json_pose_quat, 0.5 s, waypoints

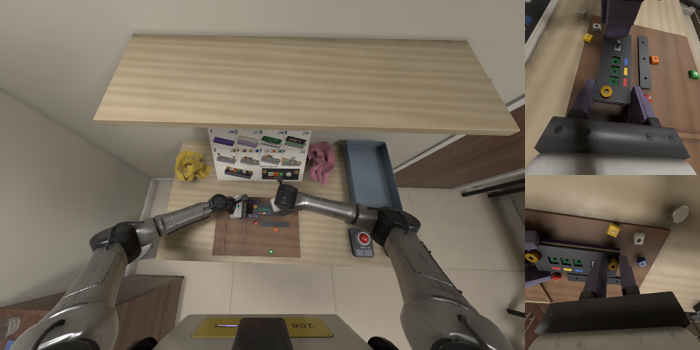R 366 -83 57, 0 0 -100, 29 -96 0, 23. L 360 37 31, -3 -87 -50, -100 4 0, 52. Base. Head 0 69. Camera 216 0 832, 36 0 -93, 0 -100 0
{"right": {"position": [0.366, -0.083, 0.057], "rotation": [0.001, 0.989, 0.145, -0.001], "gripper": 0.023}, "left": {"position": [0.360, 0.037, 0.031], "rotation": [0.361, 0.601, -0.624, 0.346], "gripper": 0.052}, "base": [0.000, 0.000, 0.000], "head": [-0.001, 1.200]}

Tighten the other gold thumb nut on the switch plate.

{"right": {"position": [0.366, -0.084, 0.057], "rotation": [-0.001, 0.770, 0.638, -0.003]}, "left": {"position": [0.359, 0.037, 0.031], "rotation": [0.361, 0.601, -0.623, 0.346], "gripper": 0.044}, "head": [-0.003, 1.200]}
